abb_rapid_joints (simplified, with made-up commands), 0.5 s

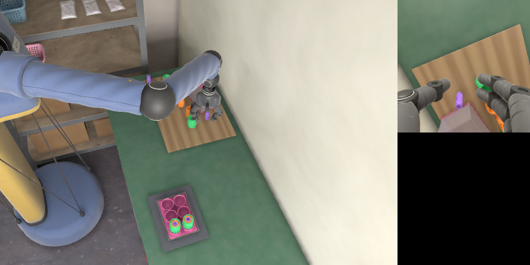R joints 92 38 -113 84 -69 4 -15, 850 -308 986, -1 0 -100, -87 49 1, 49, tips 0 -37 177, 15 35 178, -15 35 178. Torso joints 895. Camera 334 -1280 2363, 26 53 -81, 92 -38 5
MoveAbsJ [92.0,37.8,-112.8,83.6,-69.1,4.2,-14.5], v10, fine, tool0;
g_MoveTo 49.3;
Set_thumb [0.0,-36.6,176.6];
Set_index [15.2,35.4,178.5];
Set_middle [-15.2,35.0,177.7];
Set_torso [894.9];

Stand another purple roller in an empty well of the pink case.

MoveAbsJ [89.9,30.0,-111.9,75.2,-68.6,5.4,-16.8], v200, fine, tool0;
g_MoveTo 49.1;
Set_thumb [0.0,-36.4,176.6];
Set_index [15.2,35.9,178.4];
Set_middle [-15.2,35.2,177.6];
